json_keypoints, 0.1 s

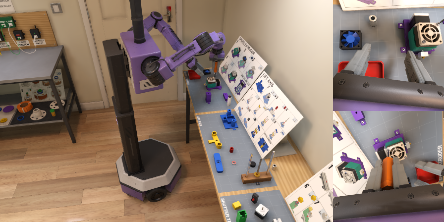R 541 -3 158, 0 0 -100, -93 37 0, 20. L 497 125 71, 62 -27 -73, -40 -92 0, 70. Base. Camera -204 -1418 1119, 20 74 -64, 95 -30 -5
{"right": {"points": [541.1, -3.6, 278.5, 559.7, -10.7, 158.4, 522.4, 4.1, 158.5]}, "left": {"points": [422.5, 157.6, 158.6, 479.5, 84.0, 70.5, 515.4, 166.3, 70.7]}, "base": [0.0, 0.0, 0.000]}

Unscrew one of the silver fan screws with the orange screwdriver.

{"right": {"points": [541.2, -3.4, 272.3, 550.6, -6.4, 152.3, 531.7, 0.1, 152.3]}, "left": {"points": [422.5, 157.5, 158.8, 479.4, 83.9, 70.7, 515.3, 166.1, 70.9]}}
